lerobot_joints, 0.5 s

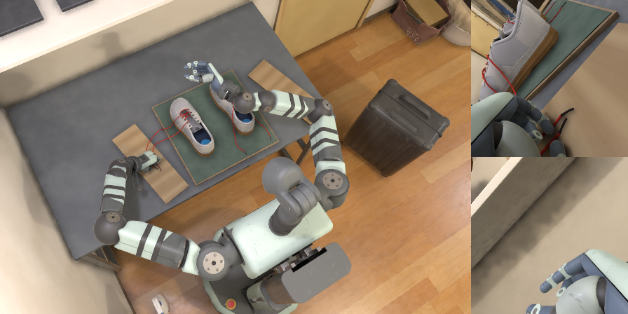R joints 75 35 122 111 13 46 -7, 599 0 1167, 44 89 14, 90 -44 0, 9, tips 12 24 105, 13 54 106, 5 36 63, -8 34 56. L joints 108 46 40 88 13 -33 -109, 520 216 769, 2 -7 -100, -25 97 -8, 4, tips 15 -27 91, 15 -51 92, 5 -36 62, -8 -34 56. Torso joints 640. Base. Camera -30 280 2260, 27 -23 -94, -51 -86 6
{"right_j1.pos": 75.4, "right_j2.pos": 34.9, "right_j3.pos": 121.9, "right_j4.pos": 111.0, "right_j5.pos": 13.4, "right_j6.pos": 45.8, "right_j7.pos": -6.7, "right_grip.pos": 11, "right_thumb_x.pos": 12.5, "right_thumb_y.pos": 23.8, "right_thumb_z.pos": 104.9, "right_index_x.pos": 12.8, "right_index_y.pos": 54.4, "right_index_z.pos": 105.7, "right_middle_x.pos": 5.1, "right_middle_y.pos": 36.1, "right_middle_z.pos": 62.7, "right_ring_x.pos": -8.4, "right_ring_y.pos": 33.7, "right_ring_z.pos": 55.6, "left_j1.pos": 107.6, "left_j2.pos": 46.5, "left_j3.pos": 39.6, "left_j4.pos": 87.6, "left_j5.pos": 12.6, "left_j6.pos": -32.8, "left_j7.pos": -108.8, "left_grip.pos": 5, "left_thumb_x.pos": 14.6, "left_thumb_y.pos": -27.0, "left_thumb_z.pos": 90.9, "left_index_x.pos": 15.1, "left_index_y.pos": -51.3, "left_index_z.pos": 92.0, "left_middle_x.pos": 5.4, "left_middle_y.pos": -36.5, "left_middle_z.pos": 62.4, "left_ring_x.pos": -8.3, "left_ring_y.pos": -33.9, "left_ring_z.pos": 55.9, "t1.pos": 639.5, "forward.pos": 0.0, "left.pos": 0.0, "turn_left.pos": 0.0}

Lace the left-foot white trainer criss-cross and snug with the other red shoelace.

{"right_j1.pos": 75.4, "right_j2.pos": 34.8, "right_j3.pos": 121.9, "right_j4.pos": 110.6, "right_j5.pos": 13.4, "right_j6.pos": 45.6, "right_j7.pos": -6.7, "right_grip.pos": 11, "right_thumb_x.pos": 12.5, "right_thumb_y.pos": 23.9, "right_thumb_z.pos": 104.9, "right_index_x.pos": 12.7, "right_index_y.pos": 54.3, "right_index_z.pos": 105.7, "right_middle_x.pos": 5.0, "right_middle_y.pos": 35.9, "right_middle_z.pos": 62.4, "right_ring_x.pos": -8.4, "right_ring_y.pos": 33.8, "right_ring_z.pos": 55.0, "left_j1.pos": 106.7, "left_j2.pos": 46.1, "left_j3.pos": 39.6, "left_j4.pos": 86.8, "left_j5.pos": 12.1, "left_j6.pos": -32.8, "left_j7.pos": -108.9, "left_grip.pos": 0, "left_thumb_x.pos": 14.6, "left_thumb_y.pos": -31.9, "left_thumb_z.pos": 90.3, "left_index_x.pos": 15.2, "left_index_y.pos": -46.3, "left_index_z.pos": 91.5, "left_middle_x.pos": 4.6, "left_middle_y.pos": -36.6, "left_middle_z.pos": 62.1, "left_ring_x.pos": -8.3, "left_ring_y.pos": -34.0, "left_ring_z.pos": 55.2, "t1.pos": 639.3, "forward.pos": 0.0, "left.pos": 0.0, "turn_left.pos": 0.0}
